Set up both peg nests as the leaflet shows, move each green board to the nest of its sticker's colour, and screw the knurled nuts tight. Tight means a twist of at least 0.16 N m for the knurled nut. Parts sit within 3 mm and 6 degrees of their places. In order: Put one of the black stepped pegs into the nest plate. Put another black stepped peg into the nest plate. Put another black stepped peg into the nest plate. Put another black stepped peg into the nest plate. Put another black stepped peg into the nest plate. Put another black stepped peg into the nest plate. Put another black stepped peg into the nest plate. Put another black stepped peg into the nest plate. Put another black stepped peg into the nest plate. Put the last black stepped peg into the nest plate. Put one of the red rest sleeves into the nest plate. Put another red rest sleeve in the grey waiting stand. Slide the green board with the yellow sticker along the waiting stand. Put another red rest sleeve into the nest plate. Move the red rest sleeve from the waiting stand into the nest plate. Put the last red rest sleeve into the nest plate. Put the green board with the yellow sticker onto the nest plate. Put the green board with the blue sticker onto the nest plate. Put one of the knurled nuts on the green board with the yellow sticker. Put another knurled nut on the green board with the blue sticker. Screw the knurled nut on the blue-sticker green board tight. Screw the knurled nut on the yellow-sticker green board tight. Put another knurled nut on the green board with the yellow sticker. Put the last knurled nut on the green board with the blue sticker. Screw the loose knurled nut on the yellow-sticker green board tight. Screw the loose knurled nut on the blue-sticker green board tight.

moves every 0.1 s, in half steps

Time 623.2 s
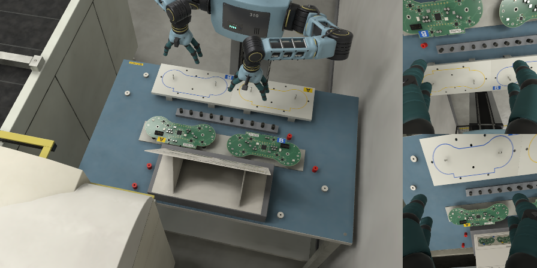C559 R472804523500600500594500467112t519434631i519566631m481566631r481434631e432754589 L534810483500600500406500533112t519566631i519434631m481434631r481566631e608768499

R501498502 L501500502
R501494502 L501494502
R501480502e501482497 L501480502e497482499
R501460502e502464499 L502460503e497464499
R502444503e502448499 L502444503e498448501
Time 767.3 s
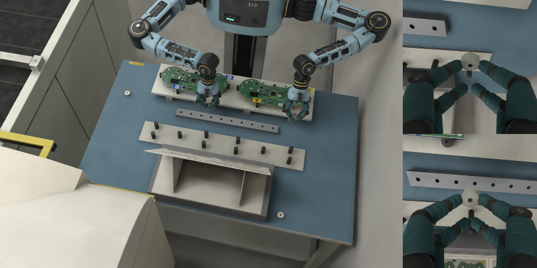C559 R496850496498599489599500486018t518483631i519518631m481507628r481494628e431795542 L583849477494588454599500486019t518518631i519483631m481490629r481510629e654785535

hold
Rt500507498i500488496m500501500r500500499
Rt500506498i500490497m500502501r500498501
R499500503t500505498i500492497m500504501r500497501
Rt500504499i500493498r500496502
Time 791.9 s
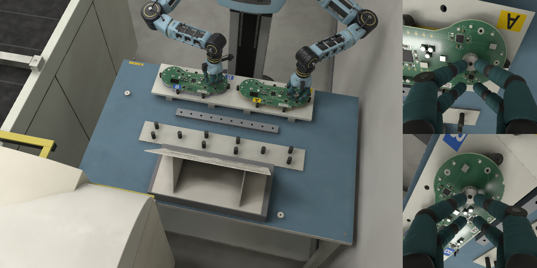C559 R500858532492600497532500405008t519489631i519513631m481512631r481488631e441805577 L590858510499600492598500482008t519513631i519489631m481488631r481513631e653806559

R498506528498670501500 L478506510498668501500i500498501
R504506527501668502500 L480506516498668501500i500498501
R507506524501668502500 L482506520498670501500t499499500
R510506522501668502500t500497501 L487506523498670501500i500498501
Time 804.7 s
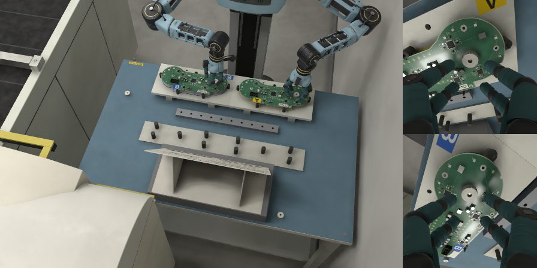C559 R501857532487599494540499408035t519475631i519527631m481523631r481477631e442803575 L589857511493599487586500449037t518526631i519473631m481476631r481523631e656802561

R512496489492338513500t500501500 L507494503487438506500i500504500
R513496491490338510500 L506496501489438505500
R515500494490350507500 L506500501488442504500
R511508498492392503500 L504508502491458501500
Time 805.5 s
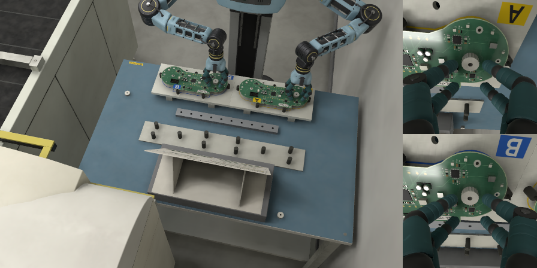C559 R504859530497598478599500486032t519476631i519524631m481524631r481476631e438800578 L591859510497597477599500486032t519524631i519476631m481476631r481523631e657802563

R499506503 L499506503
hold
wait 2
Rt500501500i500498500m500498500r500502500 Lt500499500i500502500m500501500r500499500
R499504503t500511500i500489500m500495500r500510500 L499502503t500489500i500506500m500511500r500495500
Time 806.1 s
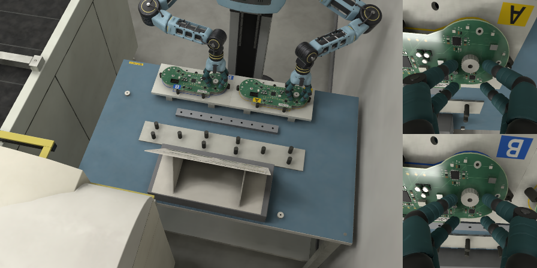C559 R504860530497598478599500486031t519476631i519524631m481523631r481476631e438800578 L591860510497597477599500486031t519524631i519477631m481476631r481523631e657803563

R499506503i500492500m500495500r500505500 L499506503
Rt500505500m500495500r500506500 Lt500495500i500506500m500505500r500495500
Rt500500499i500500499m500495500r500505500 L499502503501500502500t500501500i500506500m500504500r500495500
Rm500495500 Li500501500m500502500r500495500
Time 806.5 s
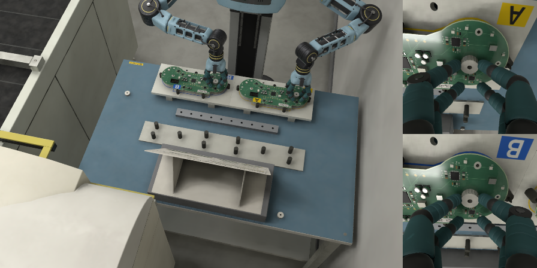C559 R504860530497598478599500486021t519482632i519519632m481517631r481484631e438800578 L591860510497597477599500486021t519518632i519481632m481485631r481518631e657803564

Rt500511496i500485495m500488495r500512495 L498504501t500493498i500508498m500507498r500494498
Rt500520492i500472487m500476488r500523487 Lt500483494i500520491m500519491r500482492
R498500501497506499500t500526488i500463479m500470481r500530480 L498502501500506500500t500476489i500532483m500529483r500472484
R494500502497538499500m500477485r500522485 L494500502500538500500t500476488i500533481m500525484r500476485
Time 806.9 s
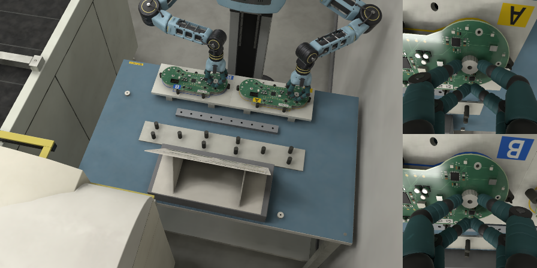C559 R504860530497598478599500486017t519484631i519517631m481506627r481495627e438800578 L591860510497598478599500486017t519516631i519483631m481496627r481507628e657803564

R489500502500576500500t500524489i500466481m500480487r500520487e515506487 L489500502500576500500t500479490i500530484m500518488r500482489
R487500502500608500500t500523489 L486500505498606501500t500480491i500529485m500517489r500483490
R485500506500622500500m500481488r500519488 L483500507498622501500
R484500509498628501500t500522490i500467483m500481489r500518489 L482500510498628501500
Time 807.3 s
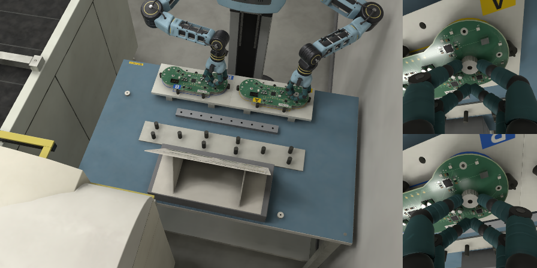C559 R502860531488598482582500443017t518484631i519517631m481506627r481496626e441802576 L589860511487598482582501443017t520516631i519483631m481496627r481507627e658801565

R485500510498630501500 L482500512498630501500
R485500513498630501500 L484500516498630501500
R486500515498626501500e523522491 L484500516498624501500
R489500512500594500500e517514493 L485500513498592501500
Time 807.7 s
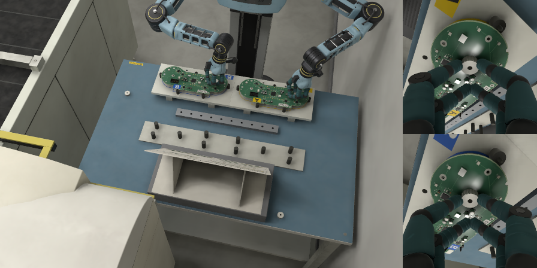C559 R501860533479598494528500404017t517484631i519517631m481506627r481495627e445806574 L588860513479598494527500404016t521516630i519483631m481496627r481507627e658801564

R488500508i500468483m500482489
hold
Rt502522490m500483490r500517490
Ri499469484 Li501529484
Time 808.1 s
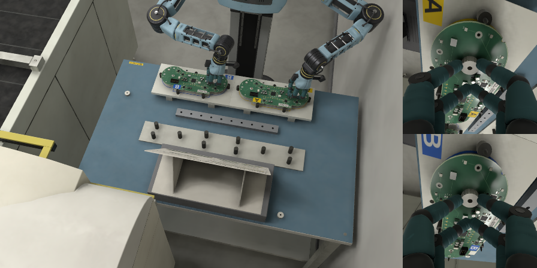C559 R500860534478598499505500400017t518484631i519517631m481506627r481495627e446807574 L588860514478598499505500400016t521515630i519483631m481496627r481507627e657801563

Li501529484
Rt500516493i499476489m500487493r500513493 L489500505t499485494i501523489m500513492r500487493
R497500502t500506498i500491497m500495498r500505498 L492500506t499495499i500508498m500505498r500495498
R501500502500494500500t500499500i500501500m500501500r500499500 L495500503501494502500t500501500i500499500m500499500r500501500
R502498496500454500500t500497500i500503500m500503500r500497500 L497498499500454500500t500503500i500497500m500497500r500503500
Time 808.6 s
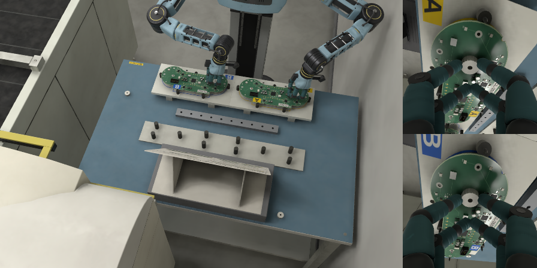C559 R500860534478598499505500400019t518483631i519518631m481507628r481494627e446807574 L588860514478597499504500400018t521517631i519482631m481495628r481508628e657801564

R504496492500410500500t500495500i500504500m500505500r500495500 L500496493500408500500t499504500i500495500m500495500r500505500
R506496488498372501500t500494500i500506500m500510502r500489502 L505496489500372500500t499506500i500494500m500488502r500510502
R509496489498362501500i500504500m500511503r500488503 L509496489498362501500t498506500i500497500m500487503r500510503e505490504
R507496493498394501500t500499500i500501500m500510503r500489503 L510496493498394501500t498503500m500488503r500509503e503492501
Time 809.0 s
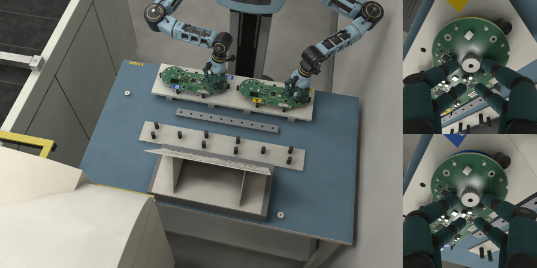C559 R501860532482597487556500417031t518477631i519524631m481515629r481485629e443804575 L588860512482598488556500417030t520523631i519477631m481486629r481516629e658800565

Rm500507502r500493502 Lt498500501e498498497
R500500500500474500500r500496501 Lt499498500m500495501r500504501
Rr500497501 L498498501500490500500
hold
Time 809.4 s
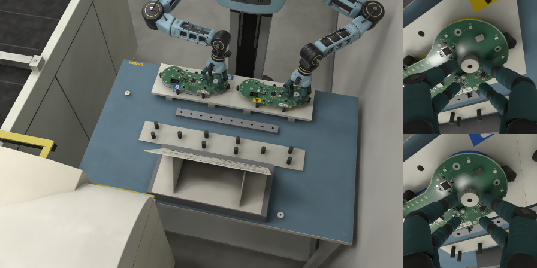C559 R502860531486597482577500436030t518477631i519523631m481522631r481478631e442803575 L589860511486597483576500436030t519523631i519477631m481478631r481522631e659799565

Rm500501500
hold
Rt500505500i500495500m500495500r500505500 L499500503t500495500i500505500m500505500r500495500
R499502503m500495500 L499504503t500491500
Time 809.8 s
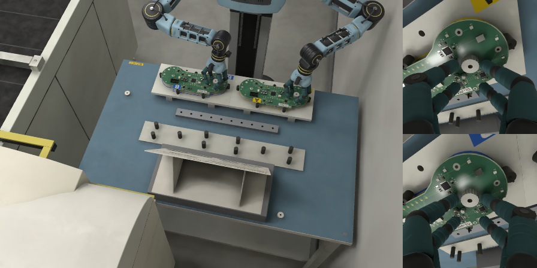C559 R502860531486597482577500436025t518480631i519521631m481520631r481479631e442803575 L589860511486597483577500436025t519520631i519479631m481479631r481520631e659799565

R499504503t500505500i500495500r500505500 L499506503t500496500i500505500m500505500r500495500
Rt500505500i500495500m500495500r500505500 Lt500501500i500505500m500505500r500495500
Rt501500500i500499500m500495500r500505500 Li500501500m500505500r500495500
Rt500505498i500492497m500494498r500507497 Lt500490497i500512496m500512496r500488496
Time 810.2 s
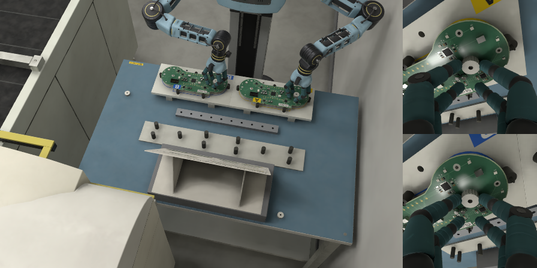C559 R502860531486597482577500436021t518482631i519519632m481515631r481484631e442803575 L589860511486597483577500436021t519520631i519482631m481485631r481515631e659799565

Rt500514494i500478490m500482491r500519491 L498502501t500480492i500524489m500523488r500477488
Rt500522489i500467482m500472483r500528483 Lt500474488i500533481m500530481r500470481
R498500501500504500500t500523488i500465480m500474483r500526483 L497500502500504500500i500533481m500522485r500477485
R495498503500522500500t500523489m500478486r500522486 L495500503500524500500i500533481m500522486
